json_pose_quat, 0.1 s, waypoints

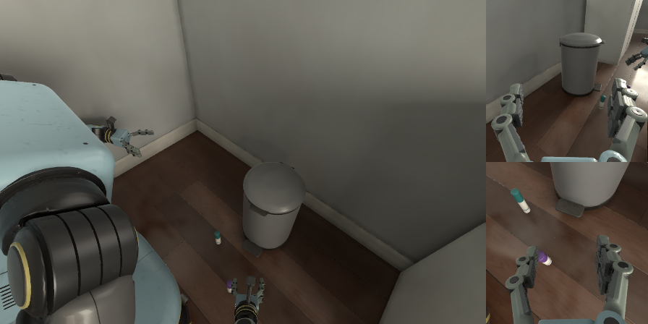R 379 -315 203, 58 45 -68, 60 -80 -2, 75. L 446 345 408, 54 -84 -7, -84 -54 -4, 104. Camera 190 -443 1079, 51 45 -73, 68 -73 2
{"right": {"position": [0.379, -0.315, 0.203], "rotation": [0.134, -0.870, -0.288, -0.376], "gripper": 0.075}, "left": {"position": [0.446, 0.345, 0.408], "rotation": [0.312, 0.635, -0.364, 0.605], "gripper": 0.104}}

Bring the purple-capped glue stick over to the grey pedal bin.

{"right": {"position": [0.355, -0.275, 0.162], "rotation": [0.094, -0.915, -0.250, -0.303]}, "left": {"position": [0.445, 0.345, 0.408], "rotation": [0.313, 0.634, -0.364, 0.607]}}
